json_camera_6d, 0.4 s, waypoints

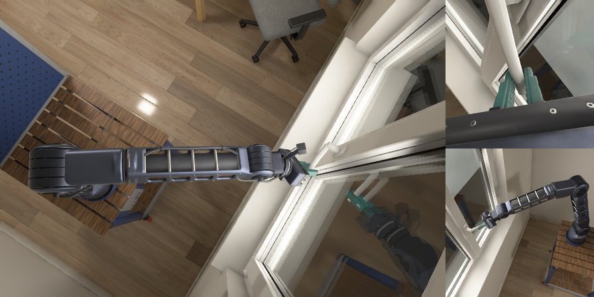R 275 66 937, 81 13 57, 37 64 -67, 17. Camera 2287, 1 -15 -99
{"arm": {"position": [0.275, 0.066, 0.937], "rotation": [0.457, -0.754, -0.472, 0.371, 0.644, -0.669], "gripper": 0.017}}

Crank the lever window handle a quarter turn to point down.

{"arm": {"position": [0.301, 0.039, 0.971], "rotation": [0.326, -0.559, -0.762, 0.288, 0.827, -0.484], "gripper": 0.000}}
